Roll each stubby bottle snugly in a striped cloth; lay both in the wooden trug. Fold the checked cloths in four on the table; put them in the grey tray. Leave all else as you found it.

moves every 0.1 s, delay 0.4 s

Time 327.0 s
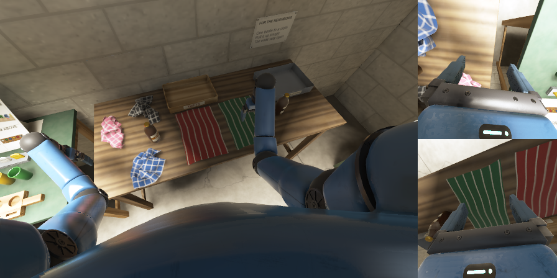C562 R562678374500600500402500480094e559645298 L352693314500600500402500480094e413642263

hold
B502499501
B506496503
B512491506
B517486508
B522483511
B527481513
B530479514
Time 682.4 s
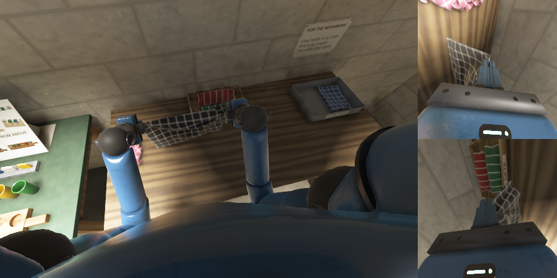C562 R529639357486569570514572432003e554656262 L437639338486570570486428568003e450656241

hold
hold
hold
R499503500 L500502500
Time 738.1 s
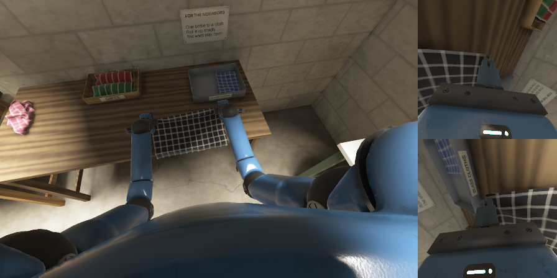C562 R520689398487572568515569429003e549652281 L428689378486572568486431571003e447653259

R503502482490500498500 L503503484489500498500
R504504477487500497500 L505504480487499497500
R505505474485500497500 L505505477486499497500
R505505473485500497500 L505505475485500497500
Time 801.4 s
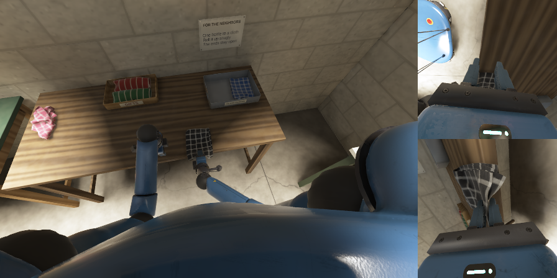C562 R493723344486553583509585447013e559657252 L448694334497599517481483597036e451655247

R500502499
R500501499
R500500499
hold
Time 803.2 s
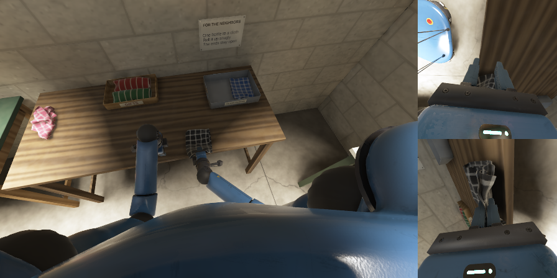C562 R493713346484556581511583445008e561656250 L448694334497599517481483597036e451655247

R500482507
R500485506
R499490504499500500500
R499494502
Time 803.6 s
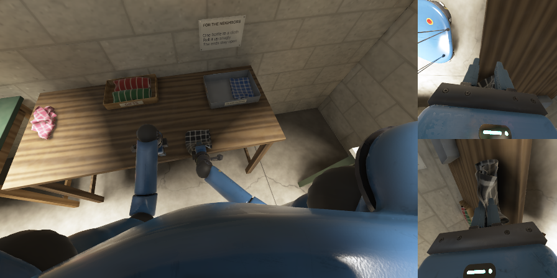C562 R492705349484559579511581442008e561656250 L448694334497599517481483597036e451655247

R500497501
hold
R500499500
hold
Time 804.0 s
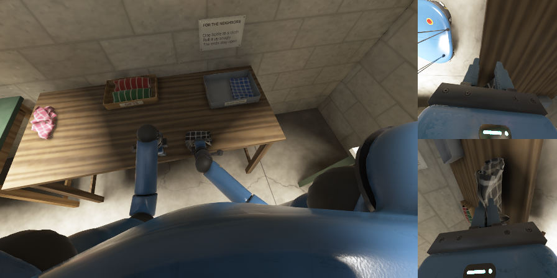C562 R492700352484560578512580441008e560657251 L448694334497599517481483597036e451655247

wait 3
R500498501
R500495503
R501490506
R501487509499500500500
R500483511
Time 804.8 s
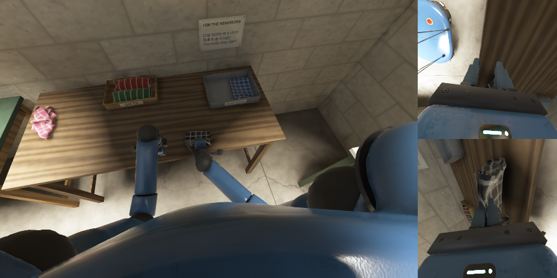C562 R492699352484560578512580441008e560657251 L448694334497599517481483597036e451655247

R500481512499500499500
R501481513
R500480513499501500500
R500480512
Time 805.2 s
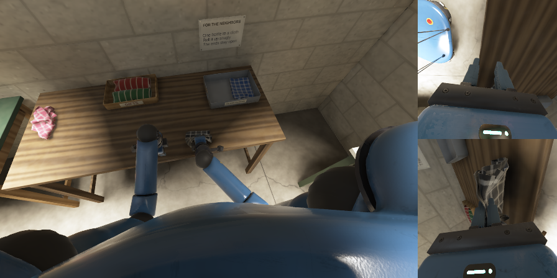C562 R492694355484561578512579440008e558657252 L448694334497599517481483597036e451655247

R501480513499500500500
R502481513
R502481514
R504483516
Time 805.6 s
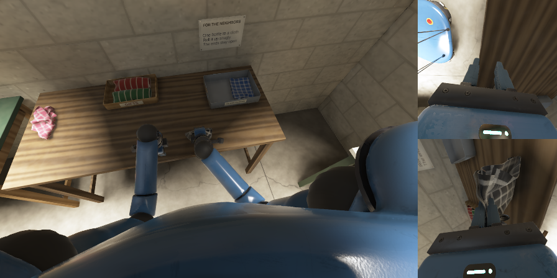C562 R492685361485562577512578439008e555657256 L448694334497599517481483597036e451655247

R507483517499500500500
R508484517
R508484518
R508485518
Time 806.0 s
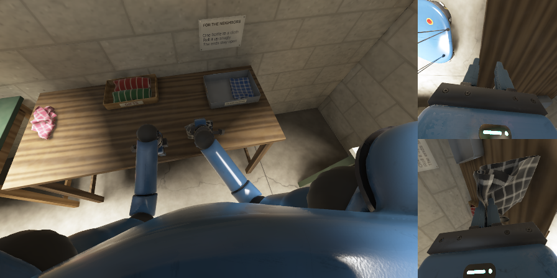C562 R493677367485563576512578439008e552656260 L448694334497599517481483597036e451655247

R508484518500500499500
R509484519
R509485519499500500500
R509488520
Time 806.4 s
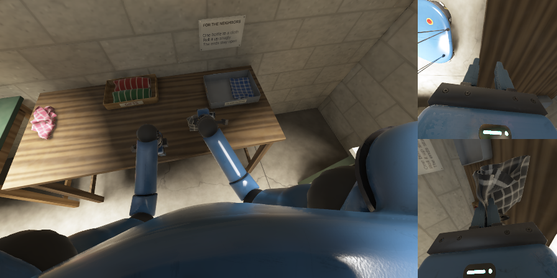C562 R496670375484563576512577438008e549655266 L448694334497599517481483597036e451655247

R510490522
R511494524
R512496525
R512498526
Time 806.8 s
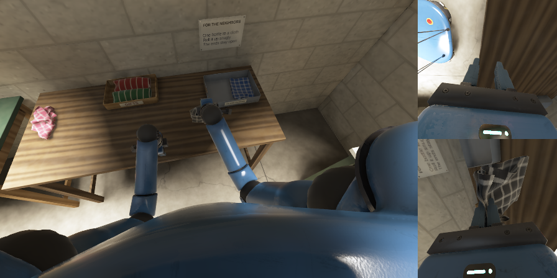C562 R500664384485564575513577437008e546654273 L448694334497599517481483597036e451655247

R512499527
R512499527
R512498526
R513498526
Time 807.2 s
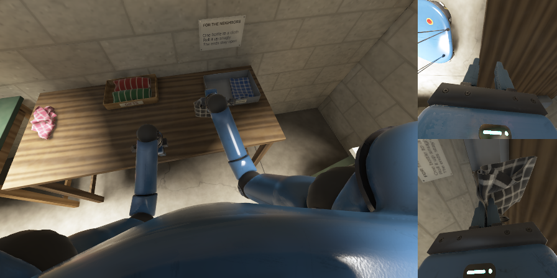C562 R505661395485564575513577437008e545651281 L448694334497599517481483597036e451655247

R512498527
R512499527
R512499526
R511499523
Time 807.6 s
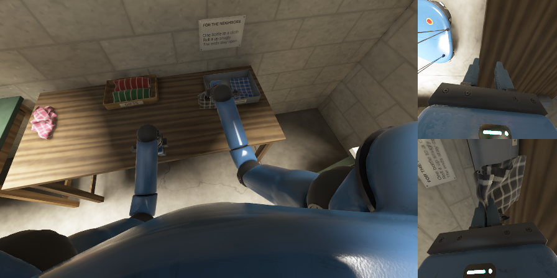C562 R511661407485564575513576437008e544648290 L448694334497599517481483597036e451655247

R510498520
R507498514
R504499508
R501499503
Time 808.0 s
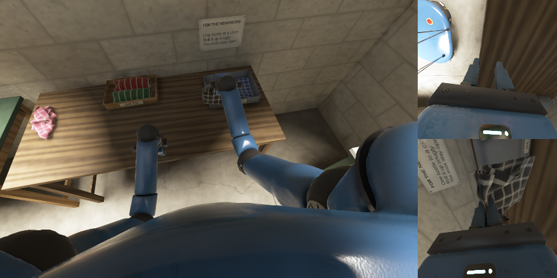C562 R516661419485564575512577437008e545643299 L448694334497599517481483597036e451655247

hold
hold
hold
hold
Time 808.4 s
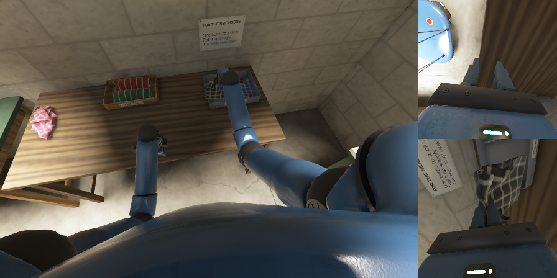C562 R519661425485564575512577437008e545640304 L448694334497599517481483597036e451655247

hold
hold
hold
hold
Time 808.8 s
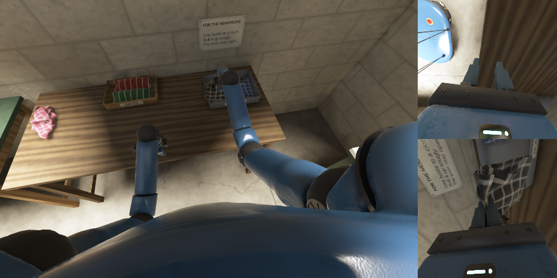C562 R518660425485564575513577437008e545640305 L448694334497599517481483597036e451655247

B504499500
B509498500
B515496500
B519495500
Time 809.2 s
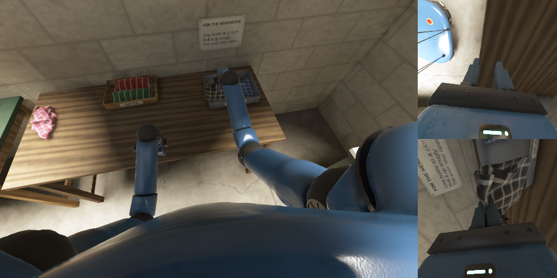C562 R518660425485564575513577437008e545640305 L448694334497599517481483597036e451655247

B523494500
B527493500
R499500500 B530492500
B531491499
